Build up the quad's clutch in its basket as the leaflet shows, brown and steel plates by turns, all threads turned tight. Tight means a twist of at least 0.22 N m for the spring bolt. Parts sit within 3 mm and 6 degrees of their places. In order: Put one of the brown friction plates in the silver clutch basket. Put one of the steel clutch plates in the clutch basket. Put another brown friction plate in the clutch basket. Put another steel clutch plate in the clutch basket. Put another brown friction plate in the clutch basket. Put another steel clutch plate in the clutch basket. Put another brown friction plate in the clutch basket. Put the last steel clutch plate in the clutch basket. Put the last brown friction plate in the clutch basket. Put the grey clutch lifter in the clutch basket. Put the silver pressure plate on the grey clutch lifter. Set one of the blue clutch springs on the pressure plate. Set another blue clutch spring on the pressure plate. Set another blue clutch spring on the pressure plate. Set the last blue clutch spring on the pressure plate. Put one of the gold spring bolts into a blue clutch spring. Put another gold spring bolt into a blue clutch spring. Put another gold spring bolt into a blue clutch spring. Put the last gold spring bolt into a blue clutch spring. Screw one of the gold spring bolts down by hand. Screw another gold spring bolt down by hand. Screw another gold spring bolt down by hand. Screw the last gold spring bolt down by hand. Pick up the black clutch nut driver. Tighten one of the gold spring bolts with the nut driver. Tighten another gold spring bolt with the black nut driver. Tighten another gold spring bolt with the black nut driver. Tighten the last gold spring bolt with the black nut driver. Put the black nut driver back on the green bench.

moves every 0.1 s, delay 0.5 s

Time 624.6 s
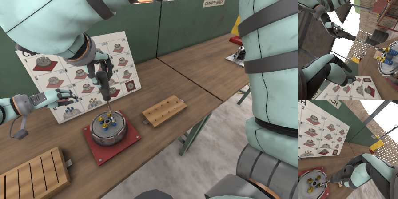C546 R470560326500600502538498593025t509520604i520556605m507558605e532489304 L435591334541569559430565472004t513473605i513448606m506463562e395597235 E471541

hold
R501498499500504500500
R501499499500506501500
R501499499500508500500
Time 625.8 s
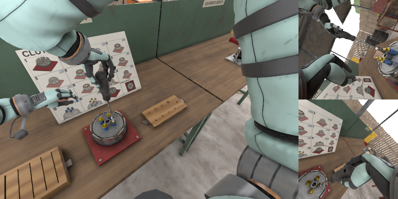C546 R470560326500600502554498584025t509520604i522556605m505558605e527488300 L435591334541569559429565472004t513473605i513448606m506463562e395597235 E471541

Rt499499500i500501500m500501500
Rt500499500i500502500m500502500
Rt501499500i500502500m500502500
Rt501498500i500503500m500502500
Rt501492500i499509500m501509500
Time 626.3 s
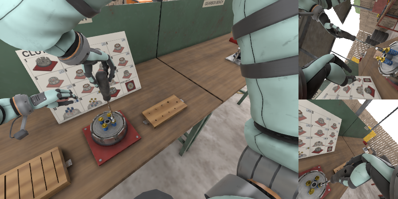C546 R470560325500600502554498584025t514520604i521556605m504558605e526488300 L435591334541569559430565472004t513473605i513448606m506463562e395597235 E471541

Rt500493500i499510500
Ri499506500m501505500
Rt499499500m501501500
R501498500500498500500
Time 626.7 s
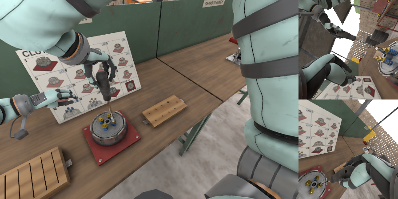C546 R470560325500600502555498584030t513517604i522559605m504561605e526488300 L435591334541569559430565472004t513473605i513448606m506463562e395597235 E471541

R501498500500493500500
R501499499499488500500
R501499499499485501500
R502499500499485500500
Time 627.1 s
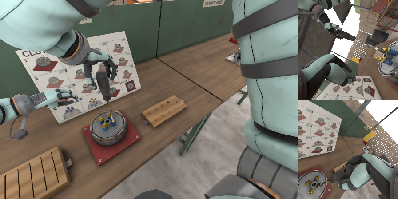C546 R470560325500600502555498584045t513511604i521568605m505568605e526488300 L435591334541569559430565472004t513473605i513448606m506463562e395597235 E471541

R501499500499487500500
R501499500500491500500t500505500i499495500m500495500
R501499499500496500500
Rt500505500i500495500m500495500
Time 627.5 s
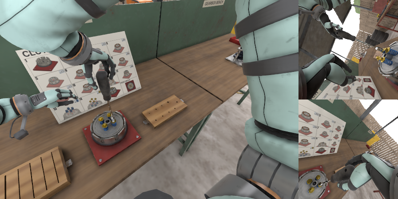C546 R470560325500600501544499590044t513511604i521568605m505568605e529488302 L435591334541569559430565473004t513473605i513448606m506463562e395597235 E471541

Rt500504500i500495500m500495500
Rt500504500i500495500m500495500
Rt500504500i500495500m500495500
Rt500499500i500495500m500499500
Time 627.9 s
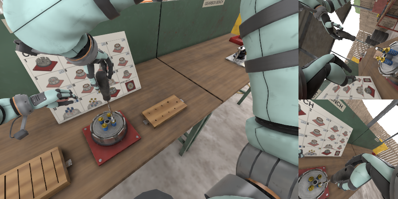C546 R470561326500600501528499596040t513513604i520565605m505566605e533489305 L435591334541569559429565472004t513473605i513448606m506463562e395597235 E471541

Rt500501500i500499500m500499500
Rt501513497i499495498m500493497
Rt502526492i499490497m500488495
hold
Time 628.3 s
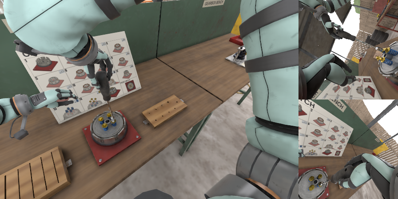C546 R470561326500600500528500596030t513517605i520559605m505560606e534490306 L435591334541569559430565472004t513473605i513448606m506463562e395597235 E471541

Rt502524493i499489497m500488496
R501496499t502523493
R501493499
R502490499500499500500
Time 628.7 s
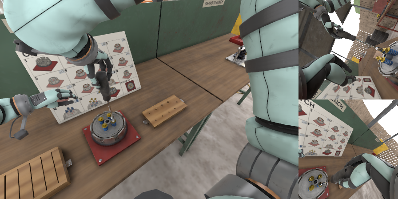C546 R470561326500600500528500596028t513518604i520557605m505559605e534490306 L435591334541569559429565472004t513473605i513448606m506463562e395597235 E471541

R502490499500496500500e506502505
R501491500500490500500
R501494500500483500500t503526491i498488497m499486495
R502496499500477500500t503529489i497486496m499484494
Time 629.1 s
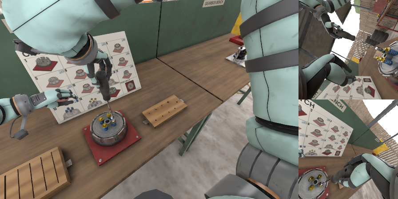C546 R470560326500600500528500596026t513519604i521557605m506559605e534489305 L435591334541569559430565472004t513473605i513448606m506463562e395597235 E471541

R502497499500472500500t504532487i497485495m499483493
R502498500500470500500
R501499500500470501500
R501499499500470501500
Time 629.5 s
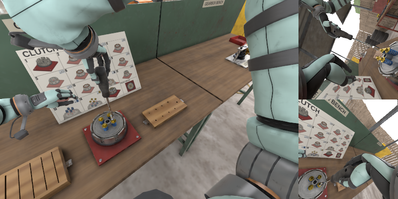C546 R470557326500600500516500599026t513519604i521557605m506559605e537490307 L435591334541569559430565473004t513473605i513448606m506463562e395598235 E471541

R501498499500470500500
R501498499500470500500
R501498499500470500500
R501498499500469500500
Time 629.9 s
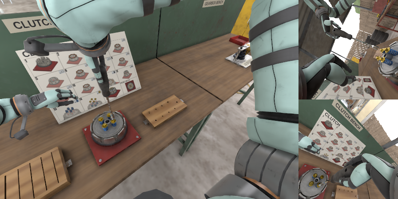C546 R470556326500600500474500596025t513520604i520557605m506559605e547496315 L435591334541569559429565472004t513473605i513448606m506463562e395598235 E471541

R501499499500469500500
R501499499500470500500
R501498499500470500500
R500498499500469500500
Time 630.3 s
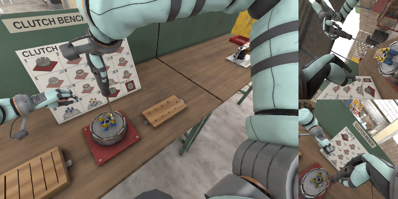C546 R470556326500600500433499574025t513520604i520557605m506559605e558505322 L435591334541569559429565472004t513473605i513448606m506463562e395598235 E471541

R500499499500469499500
R501499499500469499500
R501498499500469500500
R500499499500476501500
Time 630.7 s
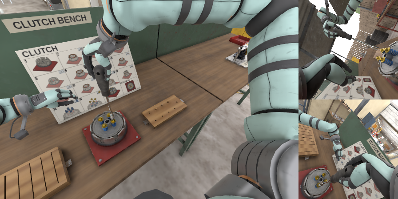C546 R470556326500600500407499536025t513520604i520557605m506559605e565515327 L435591334541569559429565472004t513473605i513448606m506463562e395598235 E471541

R500501499500489500500
R500501498
R501500498
hold
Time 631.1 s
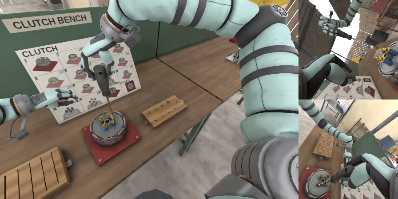C546 R470556326500600500401500490025t513520604i520557605m506559605e566523330 L435591334541569559429565472004t513473605i513448606m506463562e395598235 E471541

hold
R500499499
hold
hold
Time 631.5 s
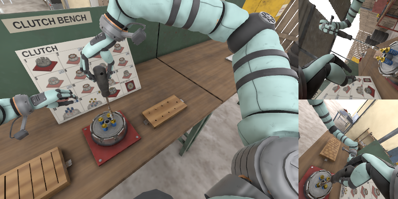C546 R470557326500600500403500474025t513520604i520557605m506559605e564527332 L435591334541569559429565472004t513473605i513448606m506463562e395598235 E471541

hold
hold
hold
hold
hold
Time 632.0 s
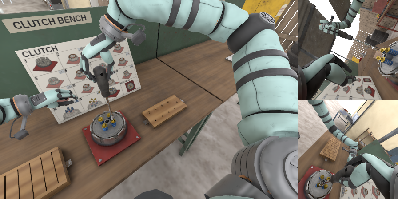C546 R470557326500600500403500474025t513520604i520557605m506559605e563527332 L435591334541569559429565472004t513473605i513448606m506463562e395598235 E471541

R501500498
R501501498
R501502498
R501502498
R500501499
R500501499500501501500
R501500498500503501500
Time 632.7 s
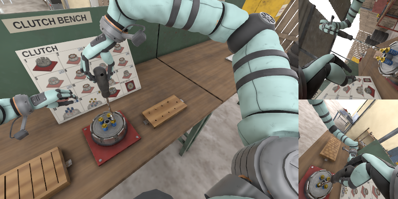C546 R470557325500600500403500474025t513520604i520557605m506559605e564527332 L435591334541569559429565472004t513473605i513448606m506463562e395598235 E471541

R501499498500506500500
R500498499500510500500
R500498499500512500500t502531488
R500498499500513500500
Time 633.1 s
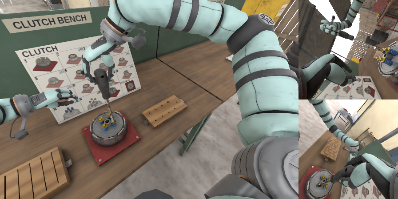C546 R470559325500600500403500474025t513520604i520557605m506559605e564528332 L435591334541569559429565472004t513473605i513448606m506463562e395598235 E471541

R500498498500513500500
R500498499500513501500t506531488m498482493
R500498499500513501500
R501498499500511500500t510531487m498481492
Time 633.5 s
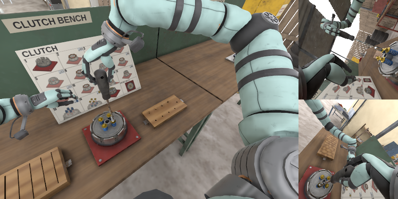C546 R470559325499600500401499486025t512520604i520557605m506559605e565527332 L435591334541569559429565472004t513473605i513448606m506463562e395598235 E471541

R501497499500509500500
Rt514531488
R501498499501502500500
hold
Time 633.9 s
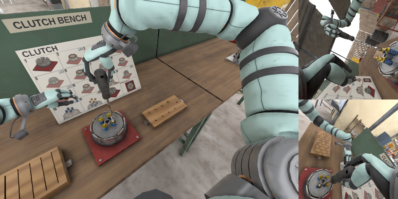C546 R470559325499600499400499506025t507520604i520555605m506560606e566524330 L435591334541569559429565472004t513473605i513448606m506463562e395598235 E471541

Rt516532487
hold
R500500499t517532487
R500501499
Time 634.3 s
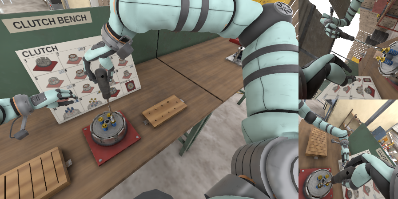C546 R470559325499600499401499515024t505520603i520554605m505560606e567522329 L435591334541569559429565472004t513473605i513448606m506463562e395598235 E471541

R501501499500503499500
R501501499500506499500t518532487
R500501500500508500500
R500501500500509500500t518533486i498488496
R501501499500508500500
R501501499500507500500
